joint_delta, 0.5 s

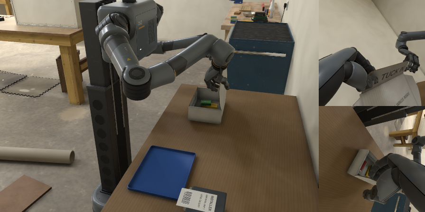R joints 44 51 -43 119 95 -77 -114, 484 -28 238, 44 48 -76, -90 31 -32, 36, tips 17 20 124, 26 73 124, 6 73 124, -15 73 121. L joints -29 26 25 120 135 -64 -75, 403 265 262, 50 -77 -40, -35 24 -91, 0, tips 19 -39 123, 24 -55 126, 6 -49 123, -13 -48 121. Torso joints 729. Base. Camera 660 -1161 741, -34 82 -47, 93 37 -2

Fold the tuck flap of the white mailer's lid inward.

R501499500497501499499501i500500500m500500500r500500500 L561411504387532343243500t500472486i498527487m500508495r500500500 B500500500
